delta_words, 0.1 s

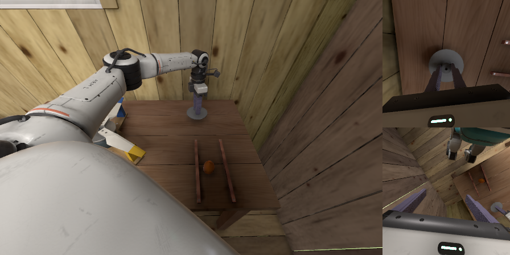R 341 70 80, 0 100 0, -80 0 60, 128. L 31 429 563, 0 100 0, 28 0 -96, 30. Base. Head 37 45. Camera 479, 0 71 71, 100 0 0

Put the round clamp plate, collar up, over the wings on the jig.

R right 0 L up 18 tipaway 0 close 29 B500500500
